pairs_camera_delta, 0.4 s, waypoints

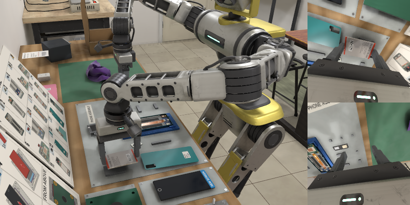R -113 -82 1175, -1 87 50, -30 -47 83, 76. L -92 146 857, -1 87 50, -94 16 -30, 83. Base. Camera 596, 0 -87 -50

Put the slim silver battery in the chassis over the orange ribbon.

R: position x=+0 y=+0 z=+0 | L: position x=+52 y=-72 z=+111 rotation rx=+0.0 ry=+1.3 rz=+0.5 grip=-3 | base forward=+0 left=+0 turn_left=+0.0
